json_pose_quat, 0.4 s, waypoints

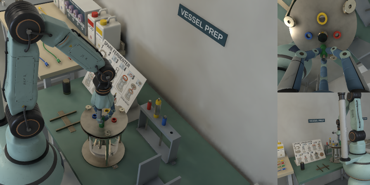R 291 -36 1044, -1 0 -100, 24 -97 0, 13, tips 0 -14 146, 13 7 146, -13 8 146. Base. Camera -193 -899 2036, 46 61 -65, 83 -55 8
{"arm": {"position": [0.291, -0.036, 1.044], "rotation": [0.001, -0.993, -0.120, 0.003], "gripper": 0.013, "thumb": [0.000, -0.014, 0.146], "index": [0.013, 0.007, 0.146], "middle": [-0.013, 0.008, 0.146]}, "base": [0.000, 0.000, 0.000]}

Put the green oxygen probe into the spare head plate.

{"arm": {"position": [0.292, -0.036, 1.039], "rotation": [0.000, -0.993, -0.120, 0.001], "gripper": 0.000, "thumb": [0.000, -0.006, 0.142], "index": [0.003, 0.001, 0.141], "middle": [-0.003, 0.002, 0.141]}}
